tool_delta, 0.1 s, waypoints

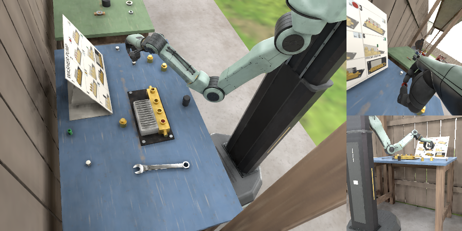R -125 860 1006, -23 96 16, -47 -25 84, 4, tips 23 39 128, 24 71 130, 8 54 76, -13 52 68. Base. Camera 1817, 9 80 60, 99 -11 0

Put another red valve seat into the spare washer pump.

R494468461493508490497t501507497i501493496m500500500r500500500 B500500500
